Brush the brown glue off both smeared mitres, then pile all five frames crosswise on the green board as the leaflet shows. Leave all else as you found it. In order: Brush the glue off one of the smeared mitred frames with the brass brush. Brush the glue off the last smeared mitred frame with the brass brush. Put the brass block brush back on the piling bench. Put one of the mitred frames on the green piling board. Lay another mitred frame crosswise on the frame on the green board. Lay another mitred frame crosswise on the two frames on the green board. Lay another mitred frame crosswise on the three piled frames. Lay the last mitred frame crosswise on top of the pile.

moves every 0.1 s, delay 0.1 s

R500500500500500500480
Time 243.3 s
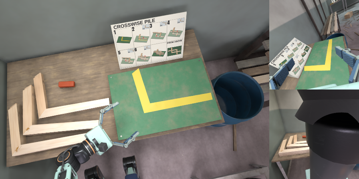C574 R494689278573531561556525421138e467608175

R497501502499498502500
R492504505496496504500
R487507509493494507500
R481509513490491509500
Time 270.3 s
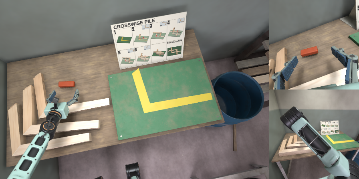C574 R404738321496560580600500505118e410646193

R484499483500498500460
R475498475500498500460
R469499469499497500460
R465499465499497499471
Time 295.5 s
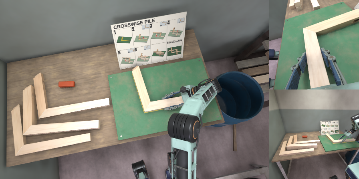C574 R549758308432572487481500598061e545659265

hold
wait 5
R501500499
hold
hold
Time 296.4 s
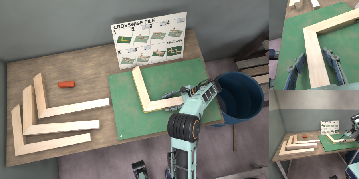C574 R549758308432572487481500598066e545659265

hold
R499489500500500500503
R497478500
R494473499
R490474498500500500495
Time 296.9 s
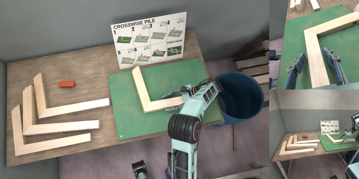C574 R548751307432573487482500598069e543654262

R483479496
R475486494500501501500
R466492493
R459494492
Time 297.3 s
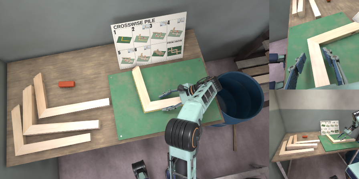C574 R539744306432572488483500599064e537646256

R453495490499500501500e474487484
R450495489499501501500e473487483
R449496489e476486481
R450497488500501501500e479488481
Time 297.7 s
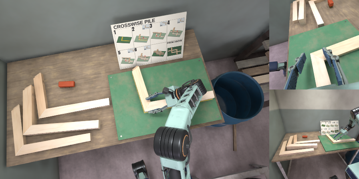C574 R518742301431572489484500599064e526640249

R448498488e479490481
R449499489500501501500e481491482
R448499489e482492482
R448499489500501501500e482494482
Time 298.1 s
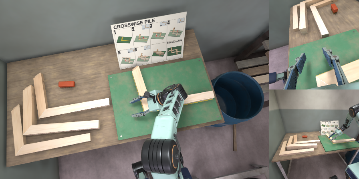C574 R492741296430570490485500599064e517636240

R448499489
R448499489500501501500
R449499489500501501500
R449498489500501501500
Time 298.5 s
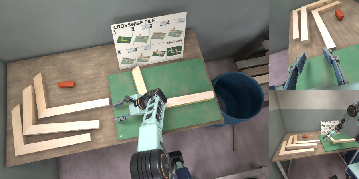C574 R472741292429570490486500599064e510634233

R448498489e483499485
R449499489501501501500e482501485
R449500489e483503487
R449499489500502501500e485503488
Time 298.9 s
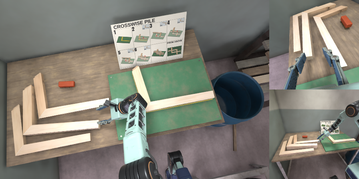C574 R449740287428569491487499599064e503634227

R449500489e484505489
R449500488500501501500e483507490
R448501489500501502500e483508490
R449500489
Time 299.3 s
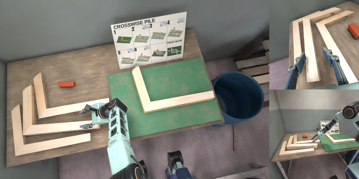C574 R423740281427568492489500599064e495637223

R449501489501501501500
R450501490501502501500
R451503489
R452504490500501501500
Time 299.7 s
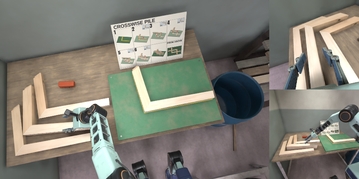C574 R400741277426567493491500600064e488643219

R456506491500501501500
R461508492
R470508494
R479507496500501501500
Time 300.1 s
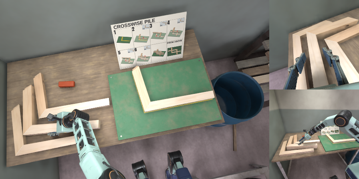C574 R384744273426567493491500600064e481651218

R490504499
hold
hold
hold
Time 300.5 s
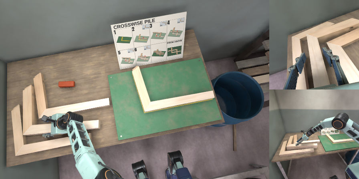C574 R380745272425566494492500600064e479653218

R497506501501500500500
R494512501e493511499
R495516500
R497515499
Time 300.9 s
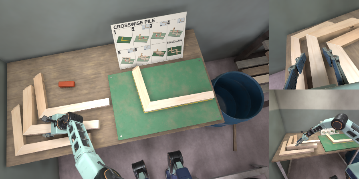C574 R379749273426567494492499600064e477656218

R499514500
R499513500
R499508500
hold
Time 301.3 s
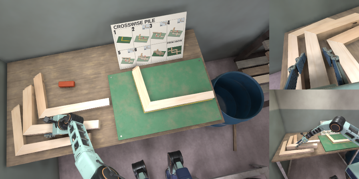C574 R378754273425566494492499600064e476660220

hold
hold
R501500500500500500460
R500500500500500500460
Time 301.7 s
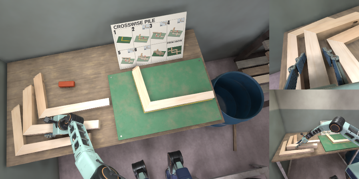C574 R378755273425566495492499600061e476659220

R500500500500500500460
R500500500500500500460
R500499500500500500490
R500491500500500500490
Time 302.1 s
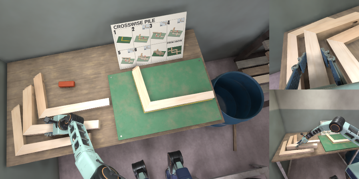C574 R378754273425566495492499600049e476659220

R500483500500500500490
R499477500
R500479500502500501500
R500486500
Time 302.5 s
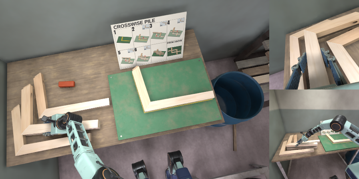C574 R378748273426567494492500600049e478656218

hold
hold
hold
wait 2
R505492502502502500500
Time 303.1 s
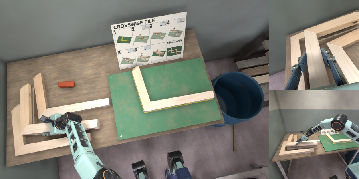C574 R378747273426567495492499600049e478655218

R510486504502504500500
R515487505502507501500
R519494506501510500500
R525497508500513500500
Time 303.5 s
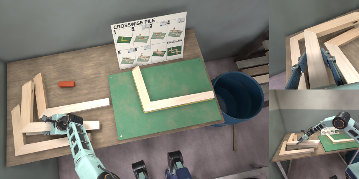C574 R383743274425566502502498600049e481648214

R530496510501516500500
R534497512501518500500
R533497511500517500500e509484485
R533497511500517499500e507486484
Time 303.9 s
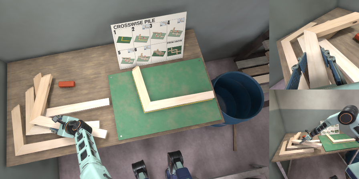C574 R396742279428566522528499596049e486639208

R533497511501517499500e506488483
R534496511501518500500e504490482
R535497512501518500500e501493480
R533497511501517499500e499496480
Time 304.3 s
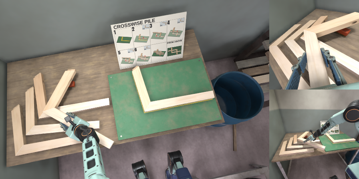C574 R411741284437566541554500584050e488634200

R532497512500518499500e497499479
R533496512501518500500e496501478
R534497512501517500500e495503479
R534497512501517500500e493505481
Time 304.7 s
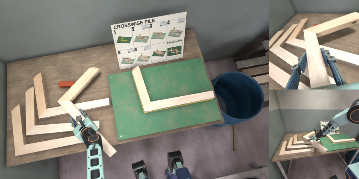C574 R426741289451566557576500565049e487634191

R533497513501518499500e493506482
R534498512501519499500e493507483
R533497512501518500500e493508486
R534497512501518499500e493508489
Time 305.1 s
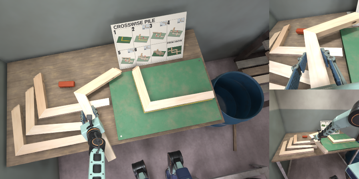C574 R441740295469566568591501540049e484636184

R533498512501517499500e492509492
R533499512500517499500e492510495
R534498513500518499500e492509498
R534497513501519499500e493509501
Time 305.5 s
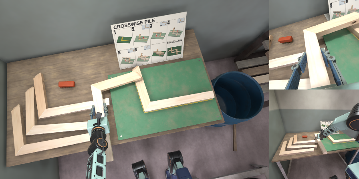C574 R455740300489567573599501514049e481639182

R536497515502520500500e491511502
R536498514501519500500e492511505
R534498512500517499500e492510508
R533498512500517498500e492511511
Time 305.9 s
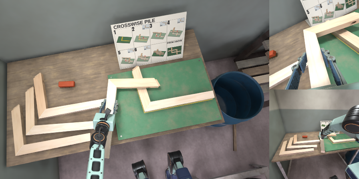C574 R473740307514567573598501480050e478644185

R533499512501517498500e492511513
R533499513501517498500e493511516
R533498513500517499500e494511519
R533499513500518499500e495512521
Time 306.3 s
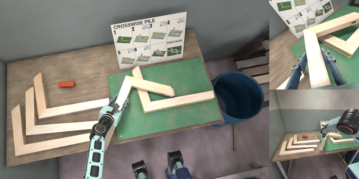C574 R485740312532567567590500457050e475648192

R533499513500517499500e495513523
R533499513500517499500e496513525
R533499513500517499500e498513527
R532499513500517499500e500514529
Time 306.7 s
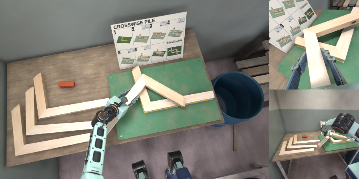C574 R500740318550567555574500433050e474654203

R533499514500517499500e501515532
R533499514500517499500e503515534
R532499513500517499500e505516535
R532500513500517499500e508517536
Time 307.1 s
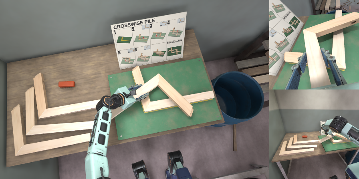C574 R515740324564567538552500414050e475660218

R532501514500516500500e511516537
R534503514500514500500e512517537
R534506513499512499500e514517534
R529506510500510499500e513515529
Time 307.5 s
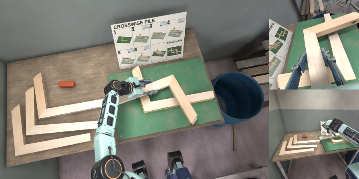C574 R530742330571567521528500404050e481668234

R520505508500506500500e510510520
R510501503500502500500e505505511
Re502503505
R499498499499500499500
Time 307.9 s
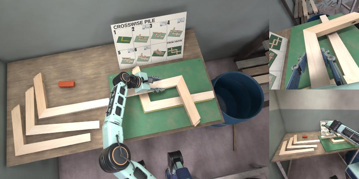C574 R537744333572567515520500402050e483670239

hold
R500498500499501499500
hold
R500498499498501500500
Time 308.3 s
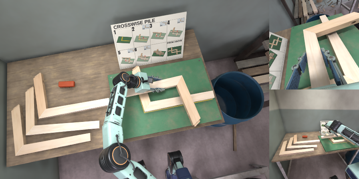C574 R537744333573567514519500402050e484671239

hold
hold
R502506500498501500500
R504512500497503500500
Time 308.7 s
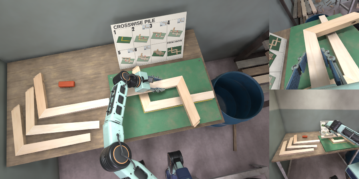C574 R537744333573567513518499402050e485671241

R503513500
R500508500
R500503499
R500501499
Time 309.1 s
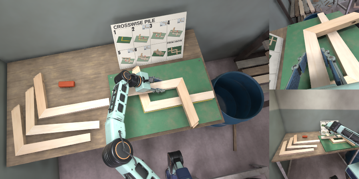C574 R538749333573568510516498401050e485674243

hold
hold
R500502499500500500516
hold
R500501500
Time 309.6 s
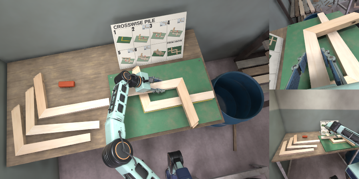C574 R538750333573568510516498401063e485674243

hold
hold
hold
R497489499500499500500
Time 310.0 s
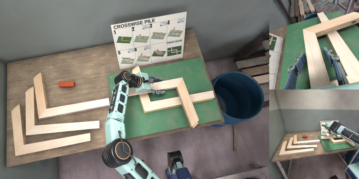C574 R538750333573568510516498401066e485674243

R493478497500498500500
R488471495500497500503e495483486
R485472495500495500503e493483483
R482480492500492500503e491482477
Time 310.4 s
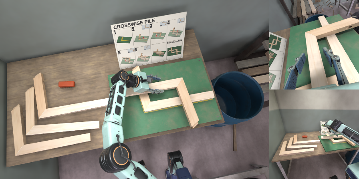C574 R533738331572568515523498403069e483667237

R479490489500488500495e488483473
R473496487499485500500e487482466
R468497485500482500500e487481462
R465498483500481500500e489481459
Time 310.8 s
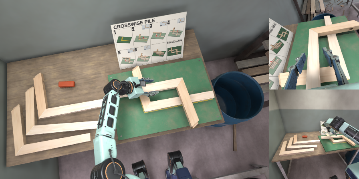C574 R522736326567568530542498409064e478659222

R464499482500480500500e493481459
R465499483499480500500e497482462
R463499482499479500500e499482463
R463499482500480501500e501482465
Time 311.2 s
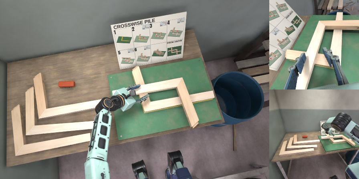C574 R504736317552569551571497430064e476651205

R463500482500480501500e504483467
R463499483499479500500e506485470
R463500482499479500500
R463500482500480501500
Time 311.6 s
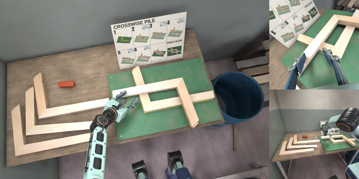C574 R490736310536569563588497452064e478644191

R463500482500480501500
R464500482499480500500
R463500482499480500500
R462500482500480501500
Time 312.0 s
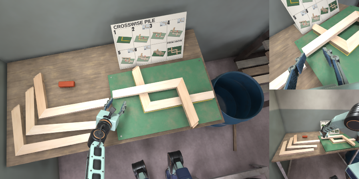C574 R473736302515569570598498481064e482638183

R462500481500479501500
R462500481500479501500
R461501481500479501500
R462501481499479500500
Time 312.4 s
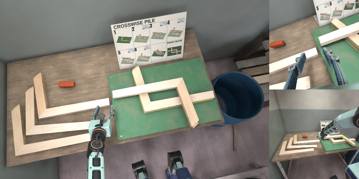C574 R456736294492569572599499513064e486634178

R462501481499479500500
R462503482500480501500
R461505481500479501500
R463506481499479501500
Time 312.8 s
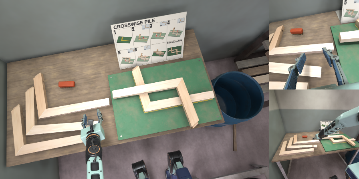C574 R439737285470569565590498543064e489631180

R464507481499479501500
R463508481500479500500e503497520
R462509480500479500500e502498523
R464509481499480501500e501500524
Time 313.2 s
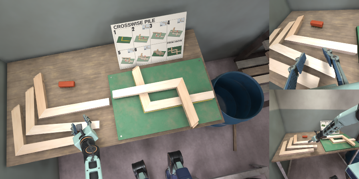C574 R420741276449569551570499572064e490630187

R464509481499479500500
R464509481499479500500
R464508481499479500500
R464507480499479500500
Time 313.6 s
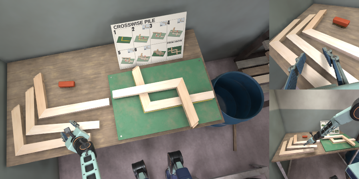C574 R404745267436570532544498590064e490632199

R465506481499479501500
R465505481499479501500e494513524
R464505481499479500500
R464505481500480500500
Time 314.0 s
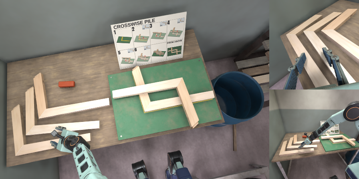C574 R388747259430570510513499599064e488638209

R464506481500480500500
R463509479500481500500
R464510481500484500500
R471509484500488501500
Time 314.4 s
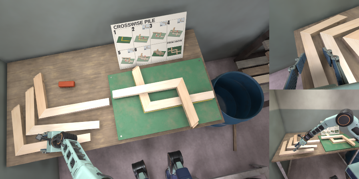C574 R374750251430571493489499599064e480649213

R480507489500492501500
R490504495
R496501499
hold
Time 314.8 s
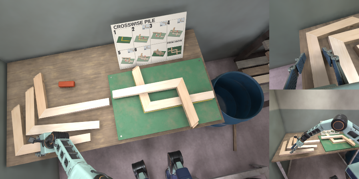C574 R368752248430571488482499598064e476654213

hold
R497506500499500501500
R494512500
R495516500
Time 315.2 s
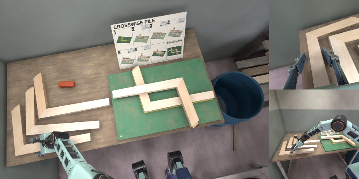C574 R367755248430570487482499598064e475657215

R497515499
R498514500
R499513500
R500507500
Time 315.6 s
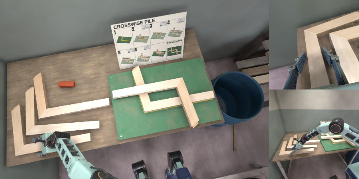C574 R366761248430570487482499598064e474661216

R500502500
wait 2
R500500500500500500460
R500500500500500500460
R500500500500500500460
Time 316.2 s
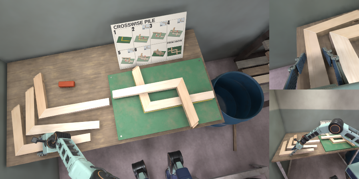C574 R366762248430570487482499598059e474661216

R500500500500500500460
R500500500500500500490
R500500500500500500490
R500495500500500500490
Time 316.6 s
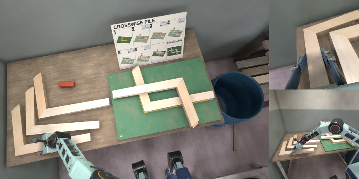C574 R366762248430570488482499598049e474661216

R500487500
R500479500
R499477500501500501500
R499482500
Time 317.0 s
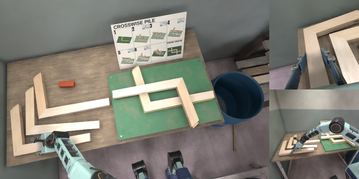C574 R366756248430570487482500598049e475658215

R500491500
hold
hold
hold
